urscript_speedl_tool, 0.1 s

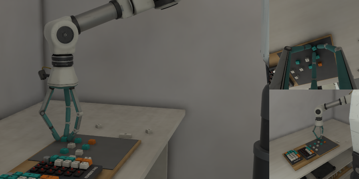R -198 371 1174, 0 100 0, 90 0 44, 26, tips 0 -19 199, 16 10 199, -17 10 199. Base. Camera 399, 0 20 98, 100 -1 0

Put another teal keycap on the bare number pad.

speedl(in_tool([0.000, 0.000, 0.000, 0.00, 0.00, 0.00]), a=5)
rq_move(224)
set_thumb([0.000, 0.042, 0.000])
set_index([-0.040, -0.017, 0.005])
set_middle([0.042, -0.020, 0.000])
set_base([0.000, 0.000, 0.00])
